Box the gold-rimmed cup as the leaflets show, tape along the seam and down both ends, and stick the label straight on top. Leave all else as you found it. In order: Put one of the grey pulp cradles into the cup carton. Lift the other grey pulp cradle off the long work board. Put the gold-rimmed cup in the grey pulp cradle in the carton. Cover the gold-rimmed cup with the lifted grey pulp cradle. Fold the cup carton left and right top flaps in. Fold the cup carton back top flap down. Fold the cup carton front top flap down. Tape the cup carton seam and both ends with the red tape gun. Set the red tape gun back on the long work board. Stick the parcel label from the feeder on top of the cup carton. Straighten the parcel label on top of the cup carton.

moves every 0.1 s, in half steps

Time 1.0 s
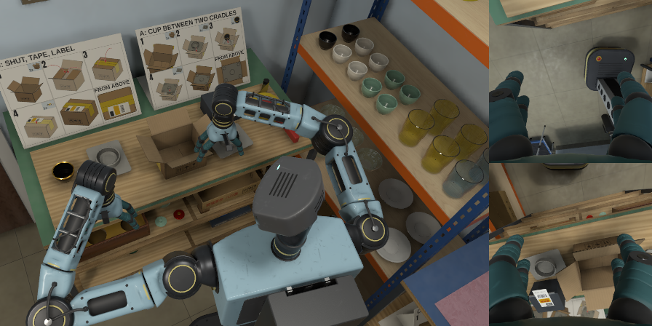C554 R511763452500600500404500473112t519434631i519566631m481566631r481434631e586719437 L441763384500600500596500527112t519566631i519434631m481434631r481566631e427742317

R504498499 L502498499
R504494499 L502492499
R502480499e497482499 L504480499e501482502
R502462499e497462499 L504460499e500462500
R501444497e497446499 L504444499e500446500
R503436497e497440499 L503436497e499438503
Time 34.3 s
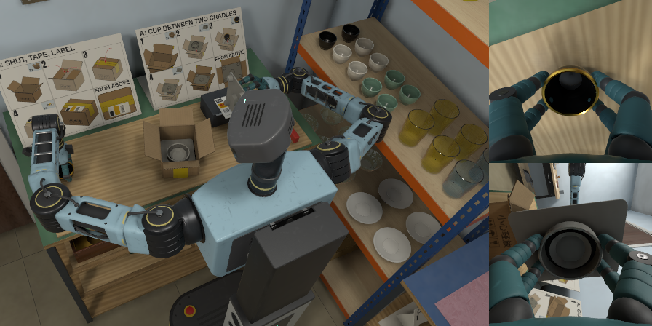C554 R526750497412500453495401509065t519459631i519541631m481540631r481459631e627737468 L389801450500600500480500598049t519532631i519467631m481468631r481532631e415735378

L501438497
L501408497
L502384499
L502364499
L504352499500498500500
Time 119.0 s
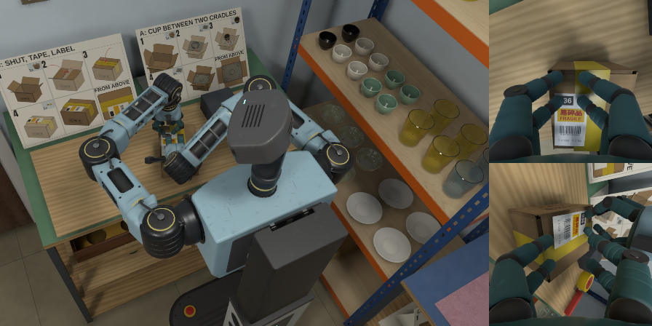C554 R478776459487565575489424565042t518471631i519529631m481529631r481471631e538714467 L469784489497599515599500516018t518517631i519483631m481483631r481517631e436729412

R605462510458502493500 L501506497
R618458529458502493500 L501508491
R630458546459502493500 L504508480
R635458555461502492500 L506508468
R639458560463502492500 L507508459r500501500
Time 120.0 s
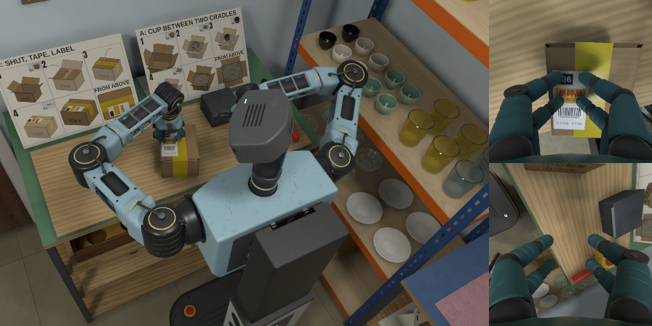C554 R525762475494594533485466593042t518471631i519529631m481529631r481471631e603709481 L470784480497599516599501516018t518517631i519483631m481483630r481516630e430730407

R552484522 L506506456r500503501
L506506456m500498501r500503501
L506506456r500503501
L505506458m500498502r500503501
L504506463r500503501
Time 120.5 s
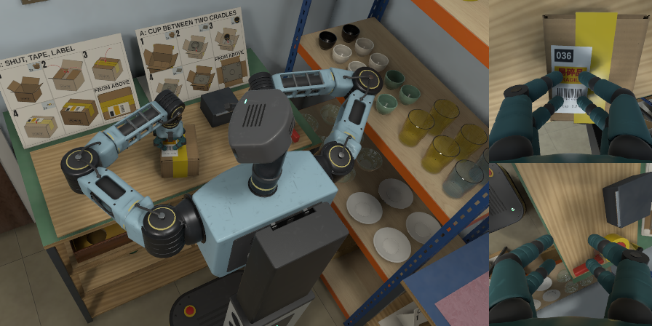C554 R534759479496596526485474595042t518471631i519529631m481529631r481471631e611711479 L472784472497599516599500516018t518517631i519483631m481483631r481517631e426730402

L505506471
L502508480
Lr500502501
Lm500497501
L500508494r500501501
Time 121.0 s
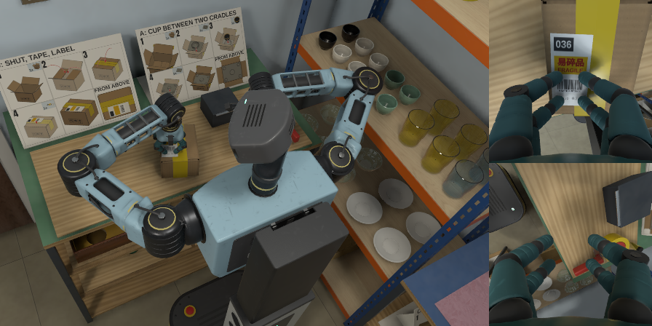C554 R534759479496596526485474595042t518471631i519529631m481529631r481471631e611711479 L472784469497599516599501516018t518517631i519483631m481484631r481518631e425730401

Lm500496501
hold
hold
Lr500501501
hold
R497498497
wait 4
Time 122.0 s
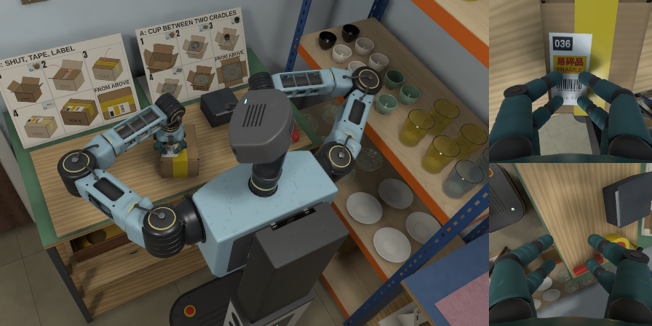C554 R534759479496596526485474595042t518471631i519529631m481529631r481471631e611711479 L472784469497599516599500516018t518517631i519483631m481483631r481517631e425730401

L498498494t500511500i500489500m500485501r500514501
L498488494m500483501r500516501
L499468496m500482500r500517500
L497446499m500491500r500508500
L488424496m500501499r500499499
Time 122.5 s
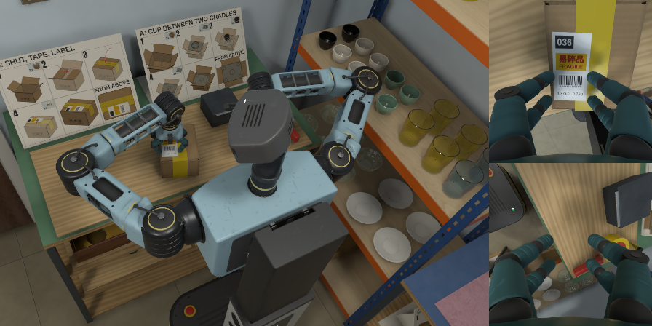C554 R533759479496596526485474595042t518471631i519529631m481529631r481471631e611711479 L472780468497599516599500516039t518528631i519472631m481466632r481533632e425729401

L477410493m500505500
L461398490m500506500r500496500
L452396489m500504500r500497500
L456408490
L465430491
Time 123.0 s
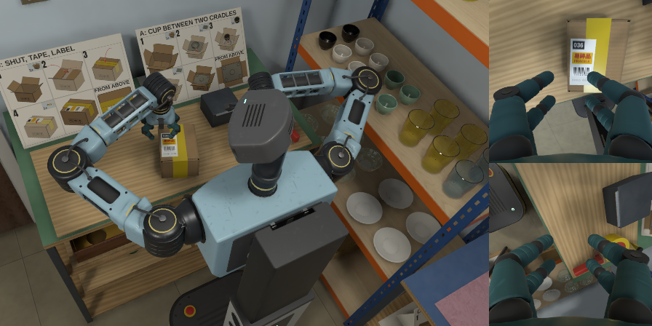C554 R533759479496596526485474595042t518471631i519529631m481529631r481471631e611711479 L465761467497599516599500516040t518528631i519472631m481471631r481528631e422721397

L479456495
hold
hold
hold
hold
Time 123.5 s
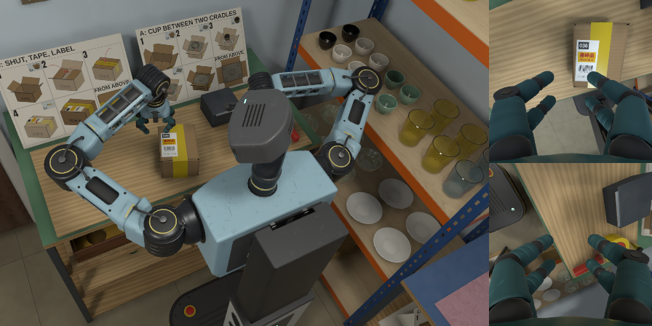C554 R533759479496596526485474595042t518471631i519529631m481529631r481471631e611711479 L462756467497599516599500516040t518528631i519472631m481472631r481528631e422719396

hold
hold
hold
hold
hold
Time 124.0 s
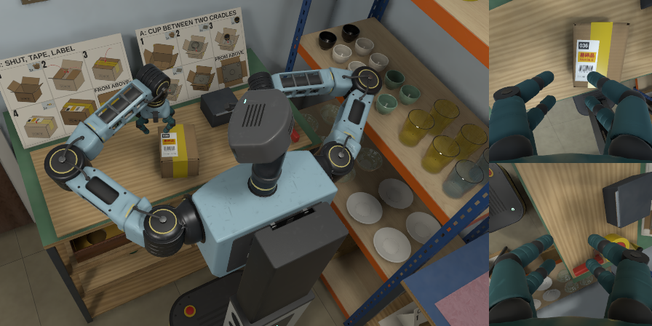C554 R533759479496596526485474595042t518471631i519529631m481529631r481471631e611711479 L462756467497599516599500516040t518528631i519472631m481472631r481528631e422719396

hold
hold
hold
hold
hold
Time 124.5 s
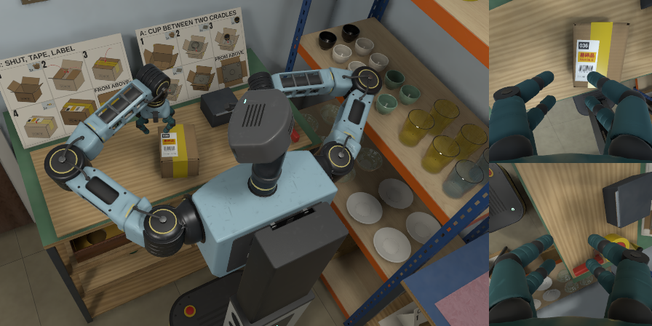C554 R533759479496596526485474595042t518471631i519529631m481529631r481471631e611711479 L462756467497599516599500516040t518528631i519472631m481472631r481528631e422719396

done
